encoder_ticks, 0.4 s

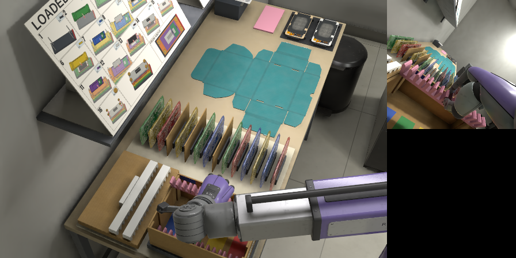R joints -42 81 129 -51 -107 113, 554 247 163, 8 -32 -94, 26 -91 33, 0, tips 16 32 121, 16 61 122, 7 32 70, -8 28 64, -17 31 56. Torso joints 673. Base. Camera 180 757 1205, 42 -48 -77, -76 -65 0
1565,2969,129,1472,835,3329,0,16,32,121,16,61,122,7,32,70,-8,28,64,-17,31,56,673,0,0,2048

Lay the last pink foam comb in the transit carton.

1588,2980,116,1533,875,3325,0,17,42,118,17,52,119,7,32,70,-9,29,63,-16,31,57,673,0,0,2048
